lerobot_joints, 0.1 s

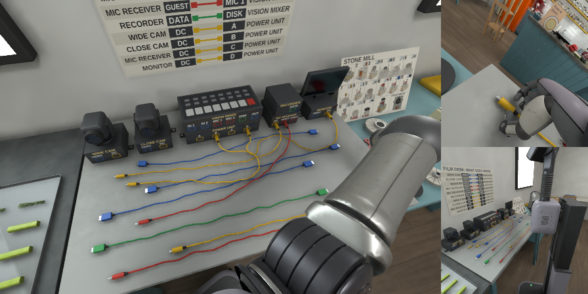R joints 153 77 -59 58 132 64 -29, 35 -672 7, -7 -19 -98, -94 35 0, 13, tips 14 21 90, 14 58 92, 5 36 62, -8 34 55. Torso joints 825. Base. Head -35 52. Camera 111 -47 630, 50 -35 -79, -57 -82 0
{"j1.pos": 153.4, "j2.pos": 76.6, "j3.pos": -58.5, "j4.pos": 57.8, "j5.pos": 132.3, "j6.pos": 64.0, "j7.pos": -28.7, "grip.pos": 16, "thumb_x.pos": 13.9, "thumb_y.pos": 21.5, "thumb_z.pos": 90.0, "index_x.pos": 14.3, "index_y.pos": 57.7, "index_z.pos": 91.6, "middle_x.pos": 5.3, "middle_y.pos": 36.2, "middle_z.pos": 62.2, "ring_x.pos": -8.3, "ring_y.pos": 33.5, "ring_z.pos": 55.4, "t1.pos": 824.6, "forward.pos": 0.0, "left.pos": 0.0, "turn_left.pos": 0.0, "pan.pos": -35.0, "tilt.pos": 52.0}

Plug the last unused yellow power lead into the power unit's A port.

{"j1.pos": 148.2, "j2.pos": 77.5, "j3.pos": -54.4, "j4.pos": 56.5, "j5.pos": 133.3, "j6.pos": 63.3, "j7.pos": -29.0, "grip.pos": 16, "thumb_x.pos": 13.9, "thumb_y.pos": 21.4, "thumb_z.pos": 90.1, "index_x.pos": 13.7, "index_y.pos": 58.2, "index_z.pos": 91.7, "middle_x.pos": 5.3, "middle_y.pos": 36.2, "middle_z.pos": 62.3, "ring_x.pos": -8.3, "ring_y.pos": 33.6, "ring_z.pos": 54.6, "t1.pos": 824.7, "forward.pos": 0.2, "left.pos": 0.0, "turn_left.pos": 0.0, "pan.pos": -34.8, "tilt.pos": 52.0}
